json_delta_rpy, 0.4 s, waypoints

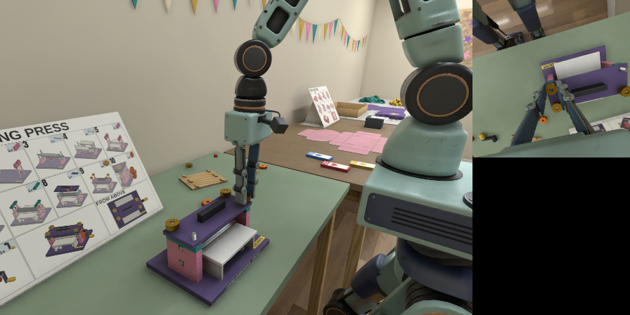R 333 164 931, 0 0 -100, -1 100 0, 26. Base. Camera 43 638 1203, 53 -79 -33, -83 -56 3

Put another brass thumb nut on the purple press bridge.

{"arm": {"position": {"x": 0.0, "y": 0.1, "z": -5.1}, "rotation": {"roll": 0.3, "pitch": 0.3, "yaw": -50.6}, "grip": 0.00}, "base": {"forward": 0.0, "left": 0.1, "turn_left": 0.0}}
